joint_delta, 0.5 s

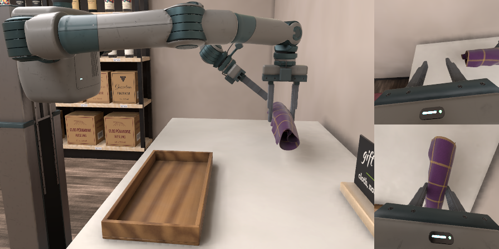R joints 95 3 -99 45 -81 87 -48, 778 -31 98, -1 -1 -100, 100 -1 -1, 55. L joints 110 35 -126 116 37 -66 -72, 740 200 136, 78 7 -62, 9 -100 0, 60. Torso joints 690. Base. Camera 637 -1079 333, -15 96 -24, 99 15 -1

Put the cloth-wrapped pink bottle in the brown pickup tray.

R533650491751501486596490 L498500500501497499502500 T502 B500500500
